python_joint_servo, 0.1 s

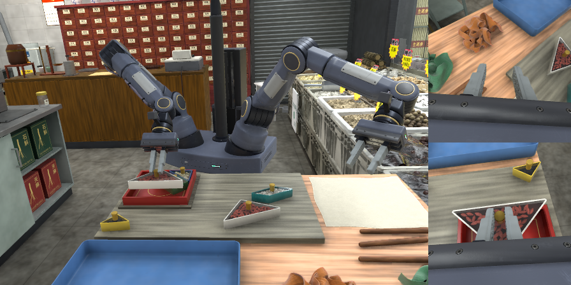R joints -3 41 36 114 67 -43 98, 525 22 125, 72 23 -66, 30 -95 0, 15. L joints 31 34 -46 64 71 84 71, 485 590 199, 73 -35 -59, -44 -90 0, 40. Torso joints 449. Camera 1281 583 538, -85 -40 -34, -41 91 -5
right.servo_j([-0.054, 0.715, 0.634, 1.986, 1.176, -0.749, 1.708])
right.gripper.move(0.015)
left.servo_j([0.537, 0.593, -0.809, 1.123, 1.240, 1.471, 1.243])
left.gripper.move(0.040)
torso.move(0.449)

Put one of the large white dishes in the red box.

right.servo_j([-0.047, 0.735, 0.624, 1.991, 1.136, -0.758, 1.742])
right.gripper.move(0.000)
